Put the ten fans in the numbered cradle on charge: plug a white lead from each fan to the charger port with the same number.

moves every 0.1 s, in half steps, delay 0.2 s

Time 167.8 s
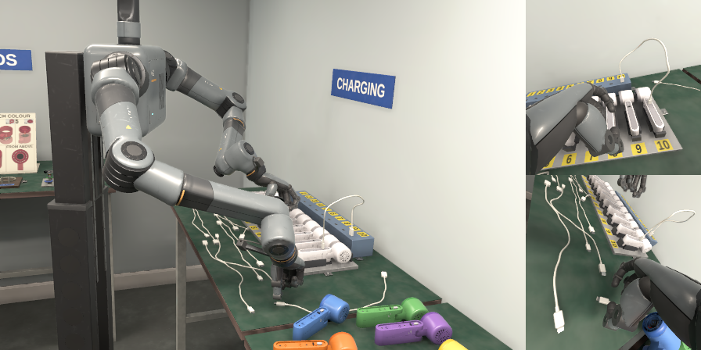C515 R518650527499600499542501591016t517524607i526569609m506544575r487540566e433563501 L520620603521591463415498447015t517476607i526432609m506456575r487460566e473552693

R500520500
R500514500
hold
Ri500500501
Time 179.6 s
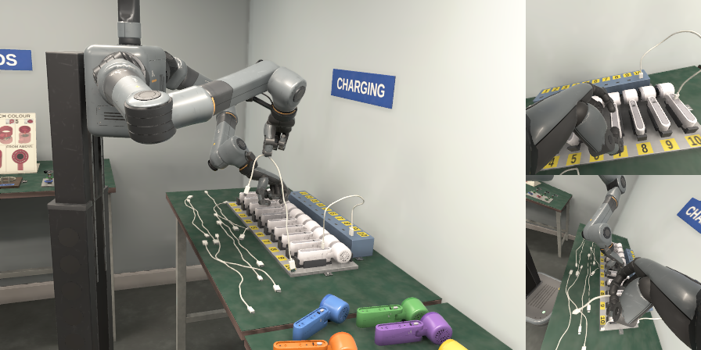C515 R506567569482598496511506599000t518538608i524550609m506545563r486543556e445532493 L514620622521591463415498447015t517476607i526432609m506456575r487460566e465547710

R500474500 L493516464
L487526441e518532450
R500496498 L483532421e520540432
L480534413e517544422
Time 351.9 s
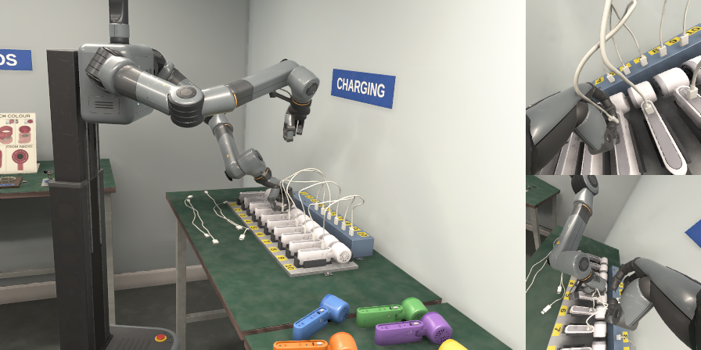C515 R523571635491600497505503600006t517531608i525562609m506544575r487540567e451539577 L523639662511599492414506449000t516465607i524448609m506455563r487458557e453562728

L498508498t505488494i499514491r500499500
hold
L500508498500500502500
L500506498
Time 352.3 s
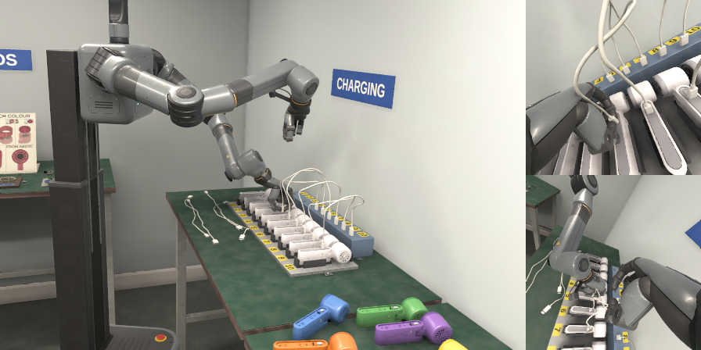C515 R523571635491600497505503600006t517531608i525562609m506544575r487540567e451539577 L523639662512599492414506449000t517465607i524448609m506455563r486457557e453562728

hold
hold
L498510498
L500516500500502500500t504485493i499515489
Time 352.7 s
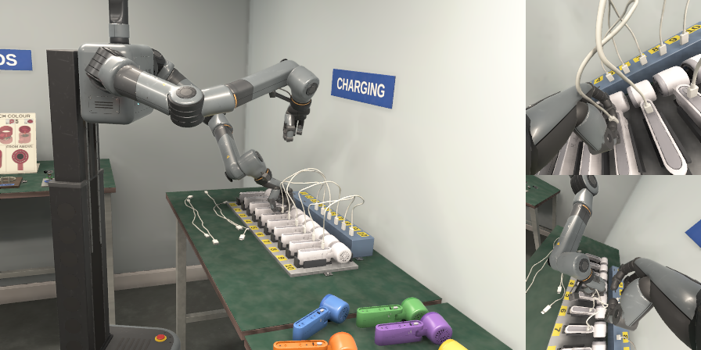C515 R523571635491600497505503600006t517531608i525562609m506544575r487540567e451539577 L523640662511599492414505449000t517465607i524448609m506455563r486457557e453562727

L498518500
L498518500
L498520498504500496500
L498520498503500492500
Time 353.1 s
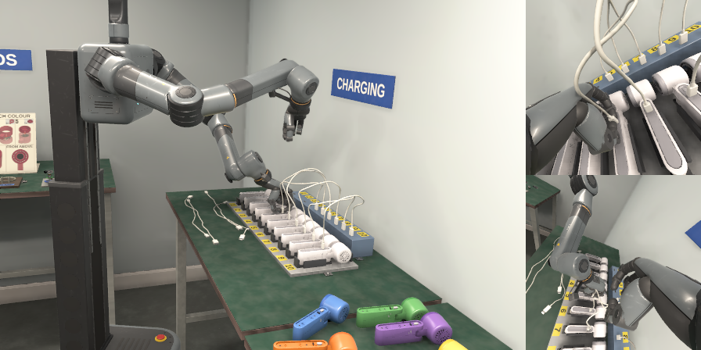C515 R523570635491600497505503600006t517531608i525562609m506544575r487540567e451539577 L523640662512599492414506450000t517465607i524448609m506455563r486457557e452562727

L500520500499500506500t503485493i499515490e504500496
L502516502496500518500
L500516500499500510500
L498516498503500494500
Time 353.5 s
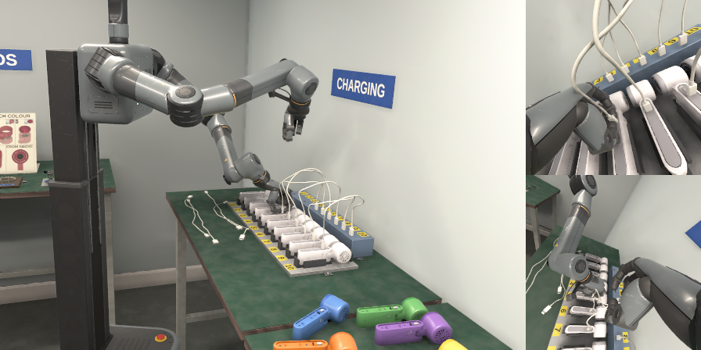C515 R523570635491600497505503600006t517531608i525562609m506544575r487540567e451539577 L523641662511599491414505450000t517465607i524448608m506455563r486457557e453562727

L498510498503500494500
L498506500500500500500
hold
L500506498500500502500
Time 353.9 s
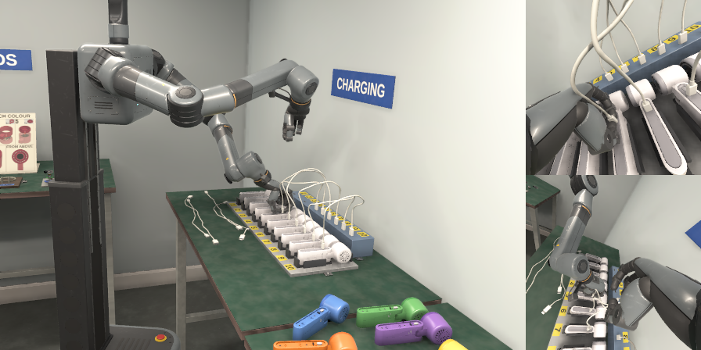C515 R523570635491600497505503600006t517531608i525562609m506544575r487540567e451539577 L523641662512599492414507450000t517465607i524448609m506455563r486457557e453562727

R500500502 L498506500
hold
L500506500
hold
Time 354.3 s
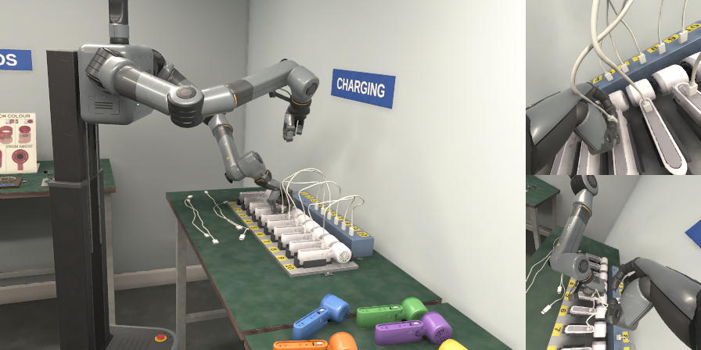C515 R523570635491600497505503600006t517531608i525562609m506544575r487540567e451539577 L523641662511599492414506450000t516465607i524448609m506455563r486457557e453562727

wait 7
R502500498 L498506498
Rt500498500i500502500 Lt503487494i499512492
L500502498t501494498i499506497
R500500500 L500500498t500501500i500499500
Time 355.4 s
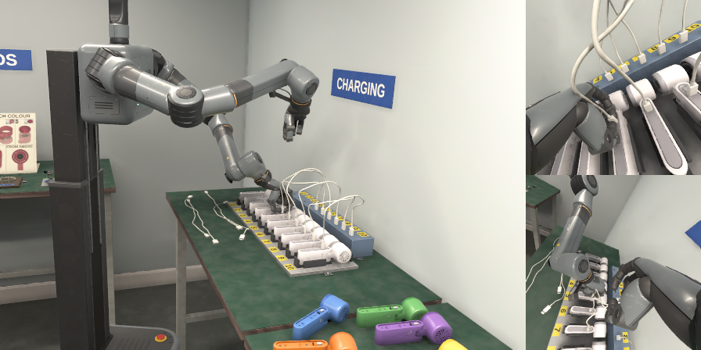C515 R523570635491600497505503600006t517531608i525562609m506544575r487540567e451539577 L523641662511599492414506450000t516465607i524448609m506455563r486457557e453562727

L500498498
L500498500t500502500i500498500
L497490512t500503500i500498500
L490478529t500505501i500495500m500500501
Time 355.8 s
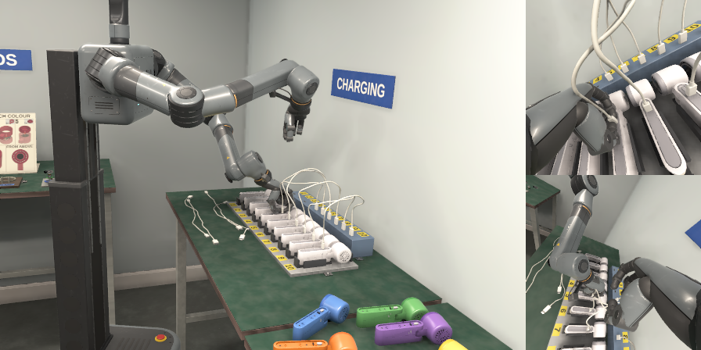C515 R523570635491600497505503600009t517529608i526564609m506544575r487540567e451539577 L523640662511599492414505450000t516467607i525446609m506455563r486457557e453562727

L476468550498500500500t500510501i501487500m500501505r500502504e494482571
R498500504 L460464570494498499500t501509500i501487500m500500506r500503507e484478596
R485512509500494498500 L447468579490498497500t501505500m500500506e469480607
R467528515500490498500 L439474582488498497500t501501500m500500506r500501506e457482608
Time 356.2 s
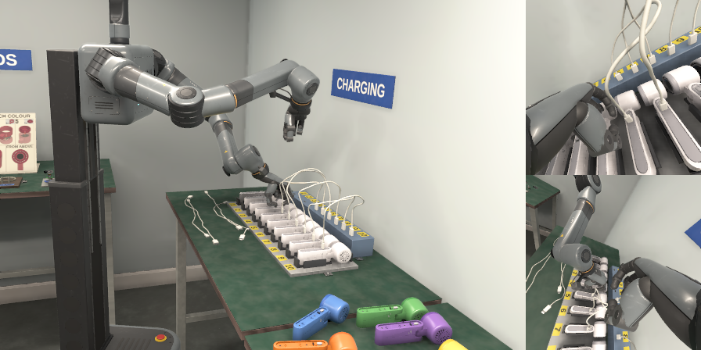C515 R523571635491600497505503600009t517529608i526564609m506544575r487540567e451539577 L518634672512599490414505449013t516475608i526435609m506456567r487459560e451559741

R448546521500486498500 L435476578488498497500m500501505e449478603
R434560526500482498500 L434476576486498495500m500501504e442472597
R426568527502478498500 L434478576486500495500r500500501e436464592
R424568529502478500500 L434480576486500497500e431460584
